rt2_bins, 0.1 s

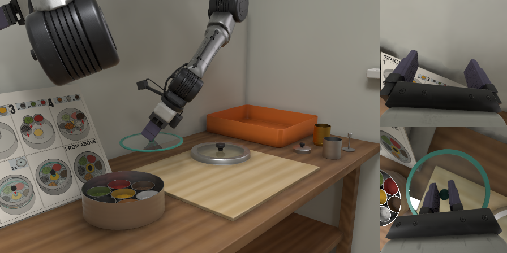R 160 -213 128, 52 28 -80, 49 -87 1, 20. L 281 79 441, 95 14 -27, 18 -98 12, 94. Base. Camera -601 572 429, 60 -76 -25, -79 -62 0

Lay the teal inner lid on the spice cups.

0 118 143 128 129 128 134 226 128 128 128 128 128 128 0 128 128 128
